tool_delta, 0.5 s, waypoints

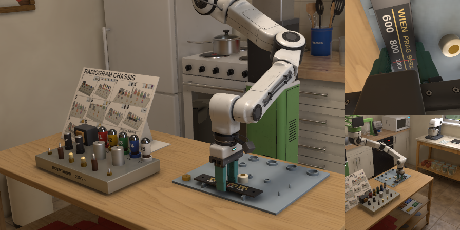R 126 579 1294, 0 100 0, 67 0 74, 43. Base. Camera 608, -1 27 96, 100 5 0

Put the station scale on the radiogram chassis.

R556478422500500500492 B500500500
